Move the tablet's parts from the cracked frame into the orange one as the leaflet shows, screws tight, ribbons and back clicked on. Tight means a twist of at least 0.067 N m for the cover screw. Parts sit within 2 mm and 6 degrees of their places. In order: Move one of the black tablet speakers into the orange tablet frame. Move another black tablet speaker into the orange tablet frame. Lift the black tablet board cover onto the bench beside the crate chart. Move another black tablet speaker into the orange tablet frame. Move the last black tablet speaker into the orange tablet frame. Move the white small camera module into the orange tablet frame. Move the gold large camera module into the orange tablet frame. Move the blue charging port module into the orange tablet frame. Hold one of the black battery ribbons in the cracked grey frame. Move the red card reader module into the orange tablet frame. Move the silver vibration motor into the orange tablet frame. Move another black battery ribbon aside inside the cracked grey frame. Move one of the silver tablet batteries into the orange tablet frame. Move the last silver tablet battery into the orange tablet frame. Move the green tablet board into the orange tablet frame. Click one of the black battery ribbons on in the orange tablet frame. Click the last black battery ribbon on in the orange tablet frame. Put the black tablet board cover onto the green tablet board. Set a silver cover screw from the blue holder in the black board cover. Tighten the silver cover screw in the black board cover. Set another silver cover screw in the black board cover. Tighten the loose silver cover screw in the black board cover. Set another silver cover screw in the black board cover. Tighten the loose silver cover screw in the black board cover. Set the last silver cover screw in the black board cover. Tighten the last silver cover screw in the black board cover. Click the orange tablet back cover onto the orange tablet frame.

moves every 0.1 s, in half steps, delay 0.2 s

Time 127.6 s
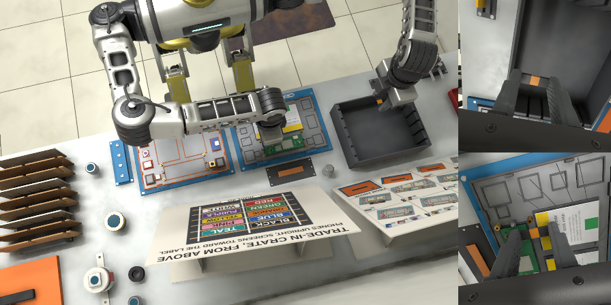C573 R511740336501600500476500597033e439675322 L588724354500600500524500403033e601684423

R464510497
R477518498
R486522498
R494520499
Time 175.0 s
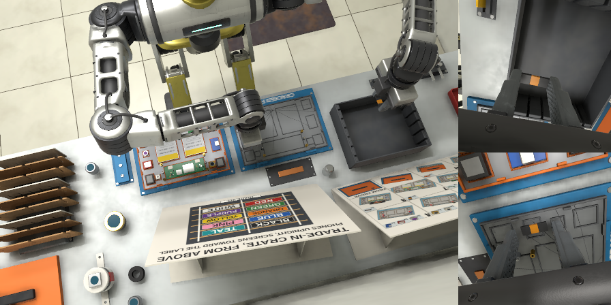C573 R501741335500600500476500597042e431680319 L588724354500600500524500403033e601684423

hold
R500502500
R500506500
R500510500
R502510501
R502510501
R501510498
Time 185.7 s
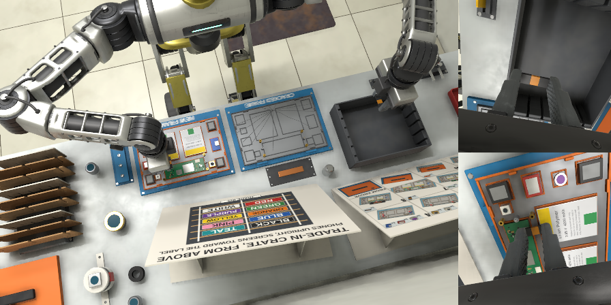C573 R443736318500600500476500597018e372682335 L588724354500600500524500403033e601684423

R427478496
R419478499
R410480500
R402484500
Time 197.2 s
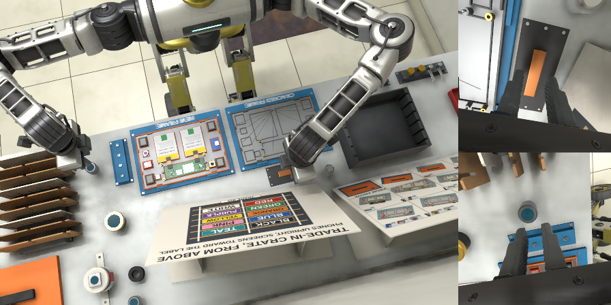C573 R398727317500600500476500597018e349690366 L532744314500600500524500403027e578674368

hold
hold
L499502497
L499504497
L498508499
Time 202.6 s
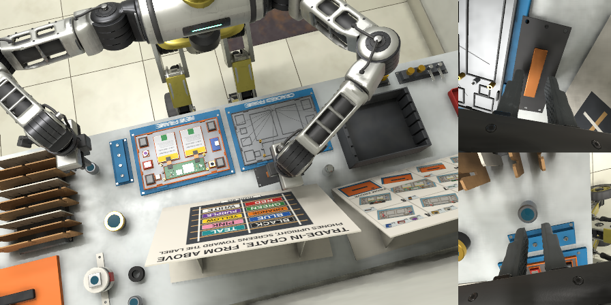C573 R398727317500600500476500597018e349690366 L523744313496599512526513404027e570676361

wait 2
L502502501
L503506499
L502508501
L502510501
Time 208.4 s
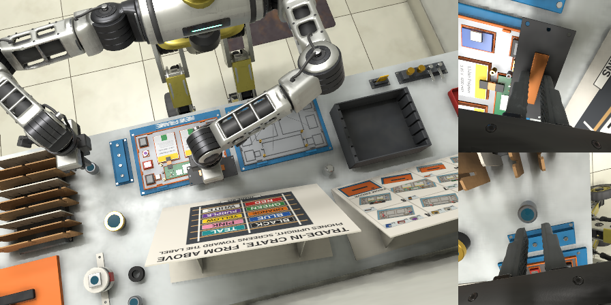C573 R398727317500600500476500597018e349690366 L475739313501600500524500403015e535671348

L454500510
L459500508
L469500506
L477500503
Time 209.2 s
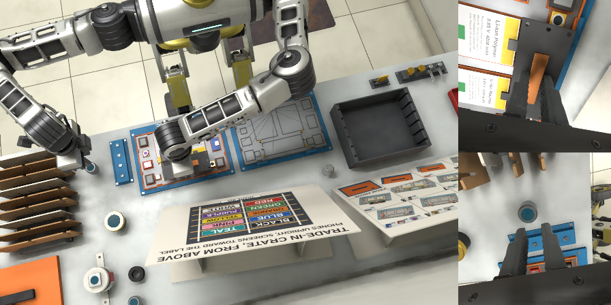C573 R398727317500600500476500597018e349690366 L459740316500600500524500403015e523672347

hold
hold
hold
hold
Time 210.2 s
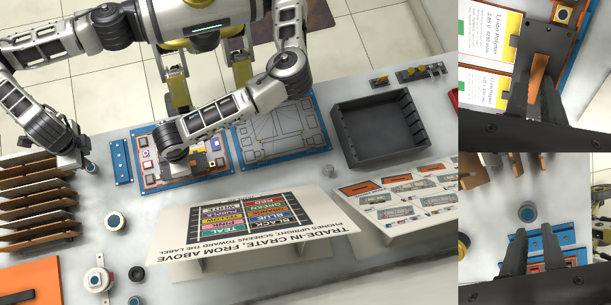C573 R398727317500600500476500597018e349690366 L459741316500600500524500403015e522673347

L500502500
L499504502
hold
L500504500
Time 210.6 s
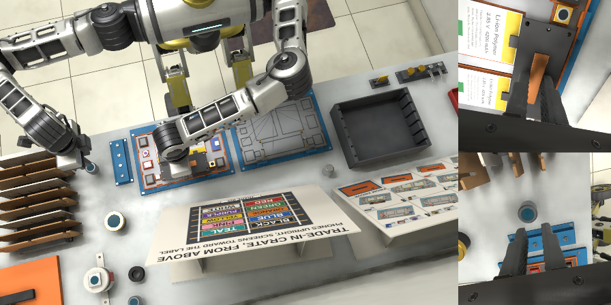C573 R398727317500600500476500597018e349690366 L459742316500600500524500403015e522673347

L500504500
L500500500
hold
hold
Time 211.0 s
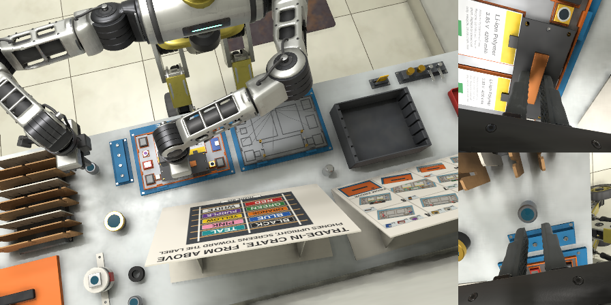C573 R398727317500600500476500597018e349690366 L459742316500600500524500403015e522674347

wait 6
L500502500
hold
L500504500
hold
hold
L500506500
L503506499
L500500500500500500500
hold
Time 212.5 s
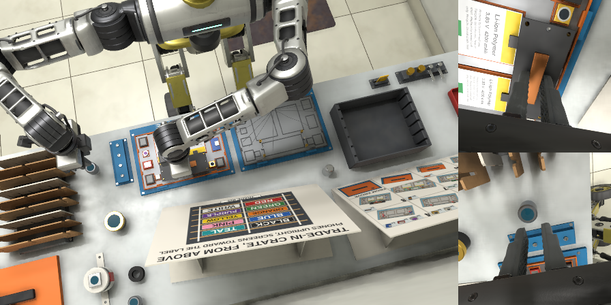C573 R398727317500600500476500597018e349690366 L458742316500600500524500403015e523674347

hold
hold
hold
hold
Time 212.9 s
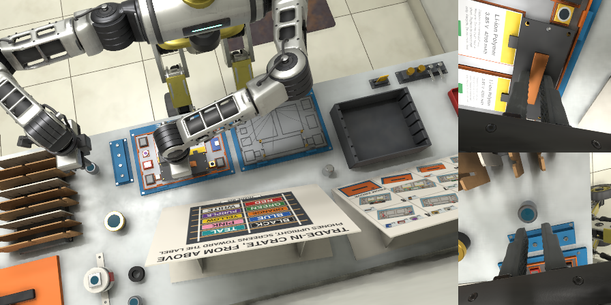C573 R398727317500600500476500597018e349690366 L458742316500600500524500403015e523674347

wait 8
L503500499
hold
L500502500
hold
hold
L500500500501500498500
hold
hold
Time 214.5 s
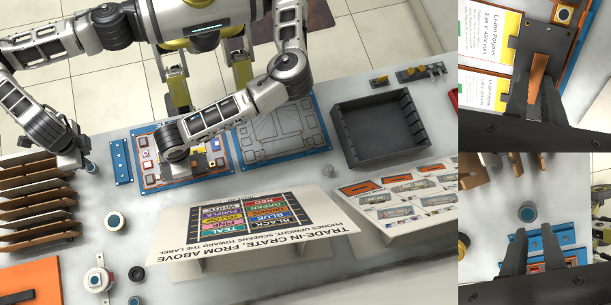C573 R398727317500600500476500597018e349690366 L459742316500600500524500403015e523674347

L500502500500500500515
L500502500500500500510
hold
hold
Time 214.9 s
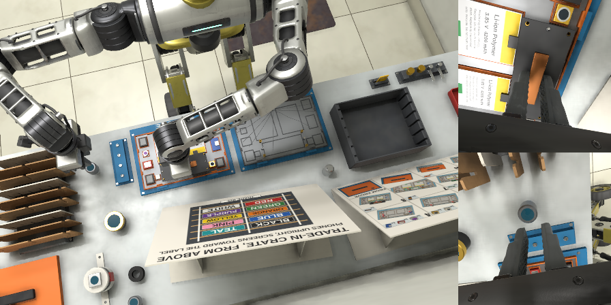C573 R398727317500600500476500597018e349690366 L459743316500600500524500403030e522674347

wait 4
L500494500
L502488501
L504478500
L509472504
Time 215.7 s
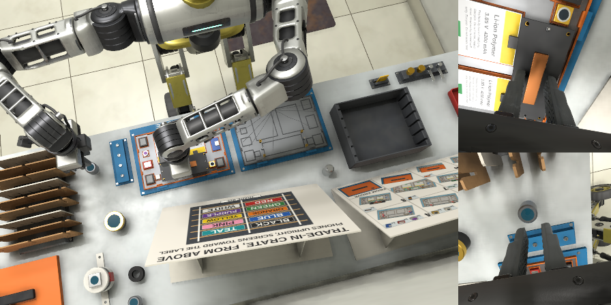C573 R398727317500600500476500597018e349690366 L459741316500600500524500403025e523673347

L524466511
L537464516
L544468519
L545474522
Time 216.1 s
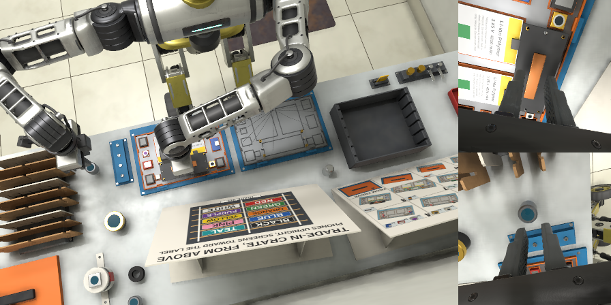C573 R398727317500600500476500597018e349690366 L462735318500600500524500403025e528669348

L549480524
L553480523
L557482525
L559484526
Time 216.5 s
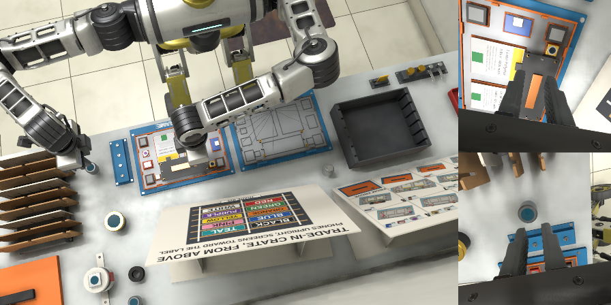C573 R398727317500600500476500597018e349690366 L472730322500600500524500403025e540665351

L562484528
L565486531
L569486533e565486535
L573486532
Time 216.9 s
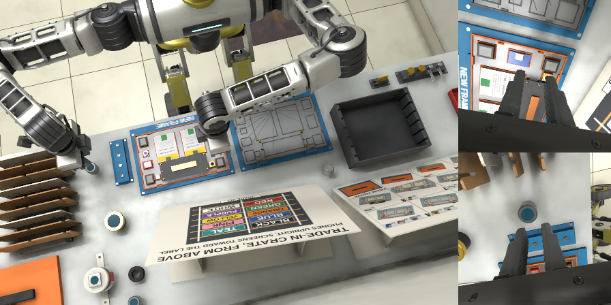C573 R398727317500600500476500597018e349690366 L485726328500600500524500403025e554662357

L579488535
L582490538
L583490539
L587492541
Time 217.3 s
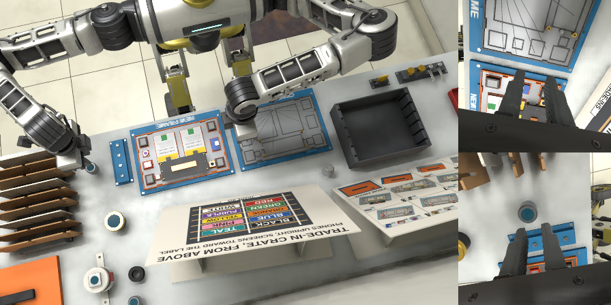C573 R398727317500600500476500597018e349690366 L502724336500600500524500403025e569661367

L591494542e572510575
L594496544
L598496546
L601494543
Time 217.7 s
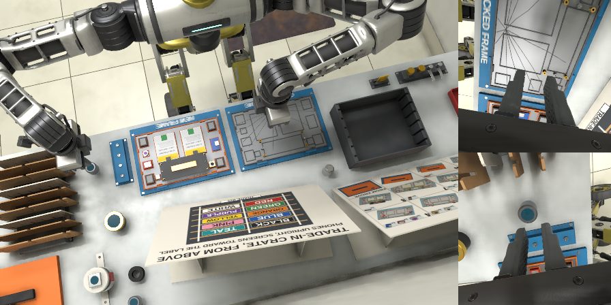C573 R398727317500600500476500597018e349690366 L521722345500600500524500403025e585664383

L600494540
L590496538
L571498532
L549496522
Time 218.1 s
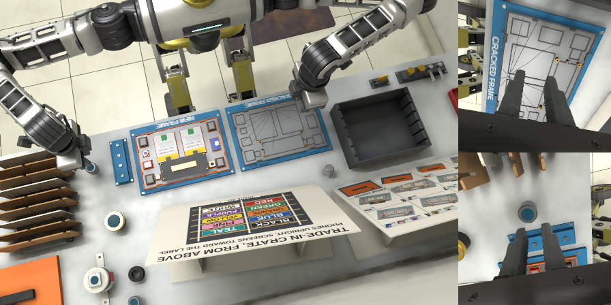C573 R398727317500600500476500597018e349690366 L542721354499600500524500403025e597673404

L526498511
hold
L502500501
hold
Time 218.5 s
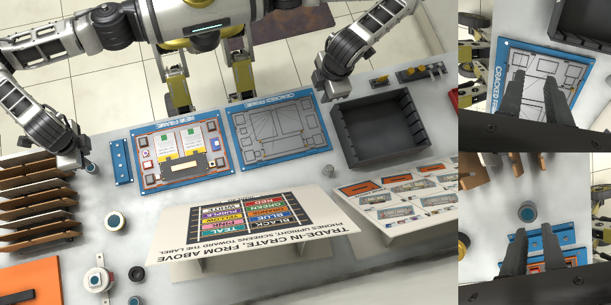C573 R398727317500600500476500597018e349690366 L551721358500600500524500403025e599677410

hold
R505500498500494500500
R511500496500486500500
R518502495500476500500
R521502492500470500500
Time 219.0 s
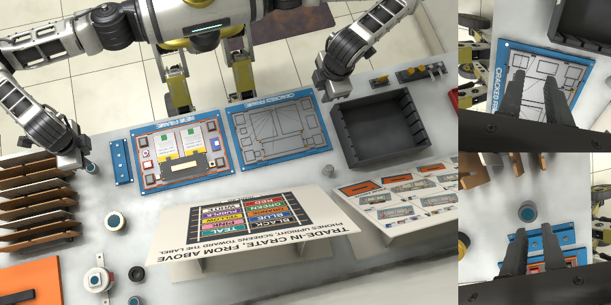C573 R399727317500600500473500596018e349690365 L551721358500600500524500403025e599677410

R524502491500468500500
R524502491500468500500
R521502492500468500500
R518504493500468500500
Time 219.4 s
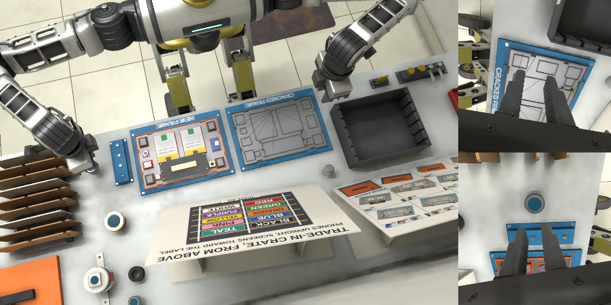C573 R403727315499600500453500588018e351689361 L551721358500600500524500403025e599677410

R518506493500468500500
R518506493500468500500
R518506493500468500500
R516508494501468498500
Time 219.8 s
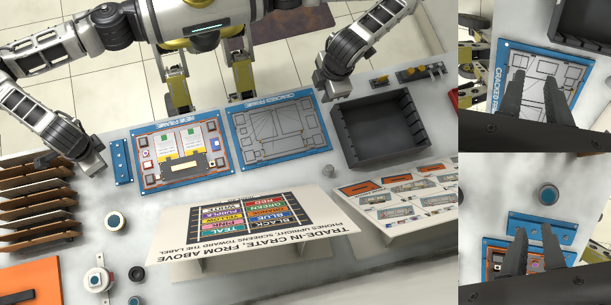C573 R408728314499600500433499574018e353688357 L551721358500600500524500403025e599677410

R515508496501468498500
R515508496500468500500
R513508495500468500500
R511508494500468500500
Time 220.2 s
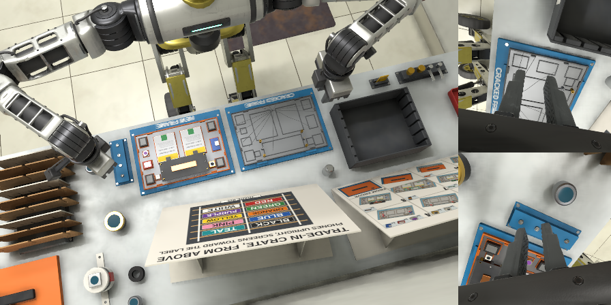C573 R411730312500600500417500556018e355688354 L551721358500600500524500403025e599677410

R511508494500468500500
R511510494500468500500
R509510495500470500500
R508510497500470500500
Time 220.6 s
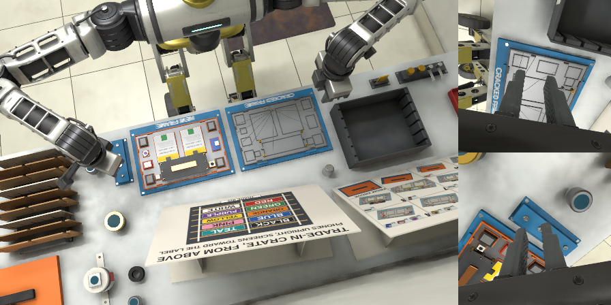C573 R414732311500600500405500532018e356688352 L551721358500600500524500403025e599677410

R509512500500468500500e501494498
R507512499500468500500
R506510496500468500500
R505512498500468500500
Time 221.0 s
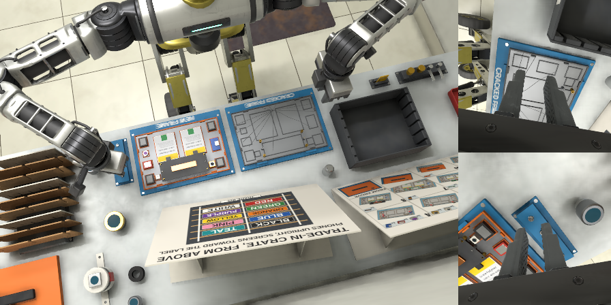C573 R416734311500600500401500512018e357688351 L551721358500600500524500403025e599677410

R504512500500468500500
R503512499500468500500
R501514498500474500500
R498514499500482500500
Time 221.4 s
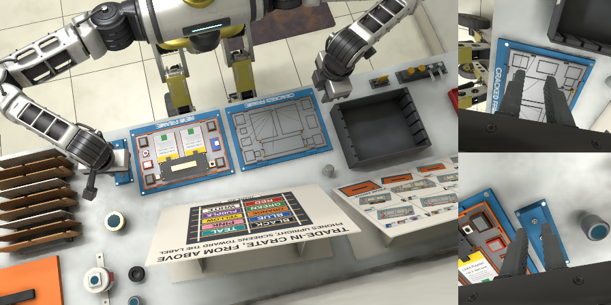C573 R417737310500600500401500488018e357688350 L551721358500600500524500403025e599677410

R497516501500490500500
R500518500
R500516500
R500510500
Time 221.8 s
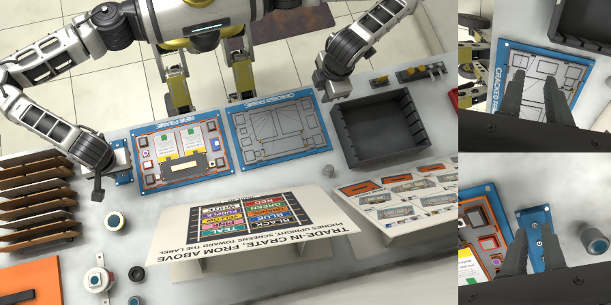C573 R416740310500600500403500476018e357689350 L551721358500600500524500403025e599677410

R500506500
R500502500
hold
hold
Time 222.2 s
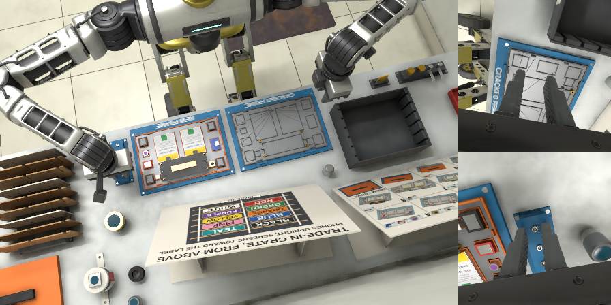C573 R417742310499600500403500476018e357690350 L551721358500600500524500403025e599677410

R500502500
R500504500
R499506502
R499506502
R499506502
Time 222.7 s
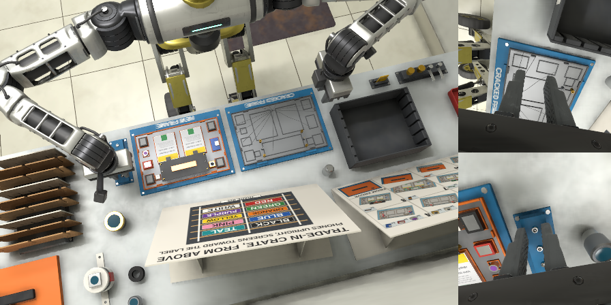C573 R417743310500600500403500476018e357690351 L551721358500600500524500403025e599677410

R500506500
R500506500
hold
R502504501
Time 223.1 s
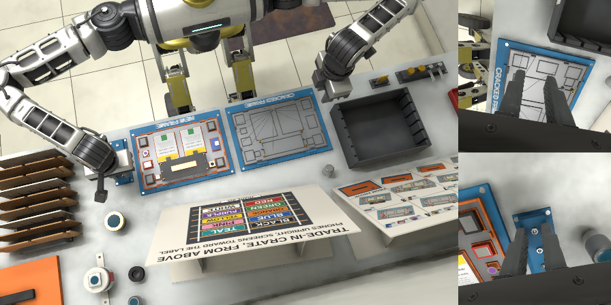C573 R416744310499600500403500476018e357690351 L551721358500600500524500403025e599677410

R502504501
hold
hold
hold
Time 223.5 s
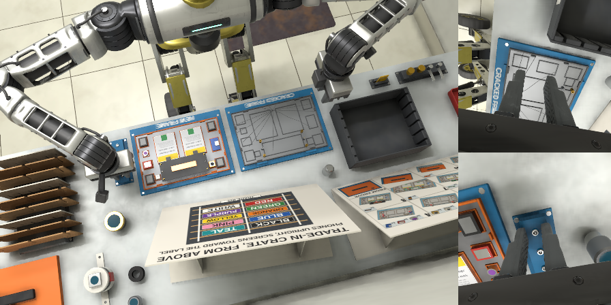C573 R417745310499600500403500476018e357690350 L551721358500600500524500403025e599677410

hold
R498502499
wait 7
R500500500500500500489
hold
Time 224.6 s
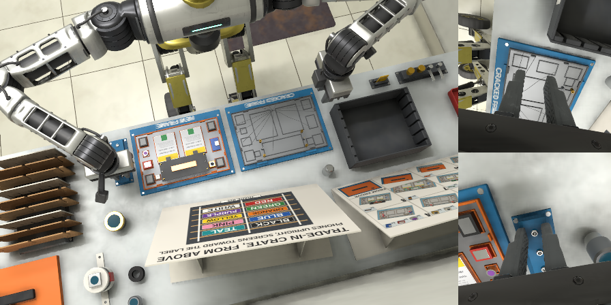C573 R416745310500600500403500476018e357690351 L551721358500600500524500403025e599677410

hold
hold
R500500500500500500497
R500500500500500500505
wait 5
R502496501
R502490501
R500484500
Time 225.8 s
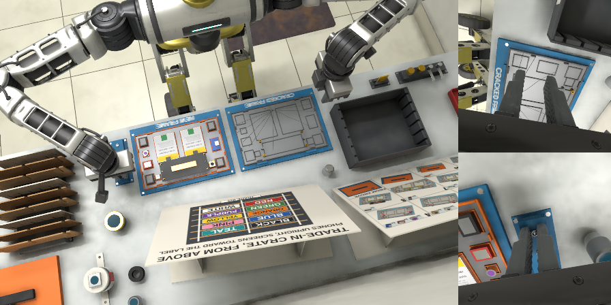C573 R416745310499600500403500476008e357690351 L551721358500600500524500403025e599677410

R500482500
R503478499
R512474497
R523472497
